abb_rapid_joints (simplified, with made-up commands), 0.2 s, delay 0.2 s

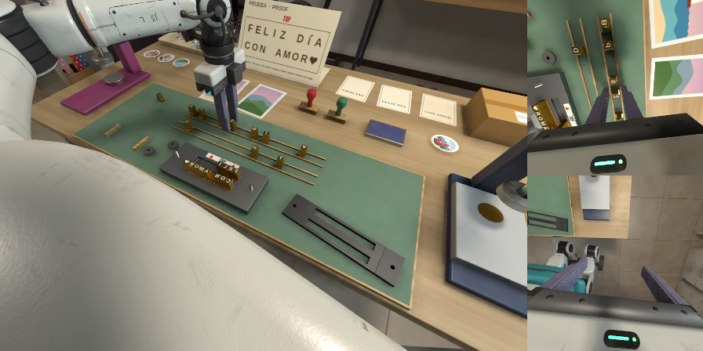R joints 169 70 -124 118 -49 115 -131, 270 -336 1039, 0 0 -100, 0 -100 0, 128. L joints 96 66 -95 95 -88 90 -54, 465 391 798, 0 0 -100, 99 13 0, 30. Torso joints 218. Base. Head 35 53. Camera 131 43 1178, 49 35 -80, 58 -82 0
T_ROB_R: MoveAbsJ [169.0,70.1,-124.5,117.5,-48.7,115.1,-131.0], v10, fine, tool0;
T_ROB_R: g_MoveTo 128.0;
T_ROB_L: MoveAbsJ [95.8,66.5,-94.9,95.1,-87.6,90.0,-54.2], v10, fine, tool0;
T_ROB_L: g_MoveTo 30.1;
Set_torso [217.6];
Set_base [0.0,0.0,0.0];
Set_head [35.1,53.0];

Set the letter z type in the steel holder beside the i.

T_ROB_L: MoveAbsJ [95.9,66.5,-94.8,95.1,-87.6,90.1,-54.3], v10, fine, tool0;
T_ROB_L: g_MoveTo 7.1;
Set_base [-0.1,0.0,0.0];
